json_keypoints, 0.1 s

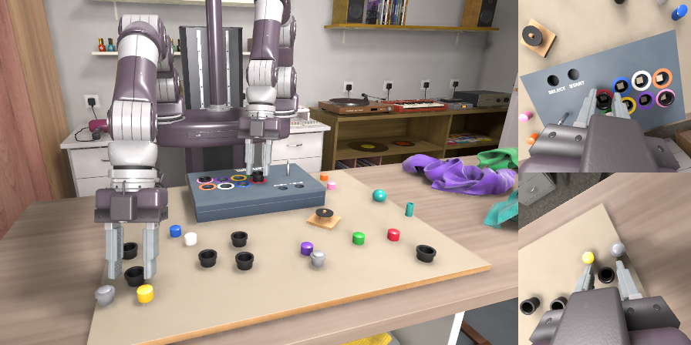R 673 -258 41, 34 -10 -93, -28 -96 0, 42. L 420 13 87, 24 -11 -97, -44 -90 0, 30. Base. Camera 1133 -192 353, -90 26 -34, 28 96 0
{"right": {"points": [632.2, -246.7, 153.4, 682.1, -228.5, 41.4, 664.9, -288.2, 41.3]}, "left": {"points": [391.6, 26.8, 202.8, 408.8, -9.1, 86.9, 430.9, 35.5, 87.1]}, "base": [0.0, 0.0, 0.000]}

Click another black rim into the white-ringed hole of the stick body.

{"right": {"points": [631.9, -246.8, 152.8, 682.0, -228.6, 40.9, 664.8, -288.3, 40.7]}, "left": {"points": [391.8, 26.9, 192.6, 415.5, 4.2, 76.7, 424.6, 22.4, 76.8]}, "base": [-0.2, 0.1, 0.000]}
